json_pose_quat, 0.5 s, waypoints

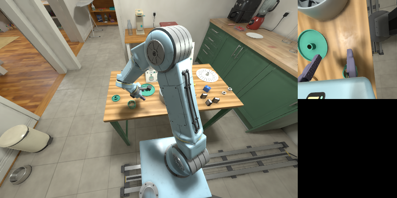R 425 159 957, 1 -50 -86, -100 -1 0, 70. Base. Camera 14 175 1491, 60 -7 -80, -12 -99 0
{"arm": {"position": [0.425, 0.159, 0.957], "rotation": [0.182, 0.686, -0.679, 0.186], "gripper": 0.070}, "base": [0.000, 0.000, 0.000]}

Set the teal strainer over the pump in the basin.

{"arm": {"position": [0.406, 0.252, 0.930], "rotation": [0.182, 0.686, -0.679, 0.187]}}
